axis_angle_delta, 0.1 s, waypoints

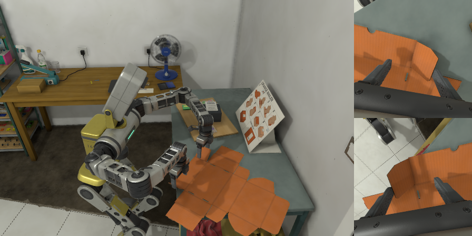R 386 -64 70, 1 4 -100, 30 95 4, 90. L 459 173 71, -1 -3 -100, 29 96 -3, 91. Base. Camera 633 -969 1131, -22 78 -59, 96 28 0

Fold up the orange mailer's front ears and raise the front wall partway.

right position: -1.1 -3.4 -2.0; rotation: 0.87 -0.21 -0.44 0.9; gripper: 8.3
left position: 1.1 3.4 -2.0; rotation: -0.84 0.25 -0.48 1.8; gripper: 7.8
base: 0.0 0.0 0.0
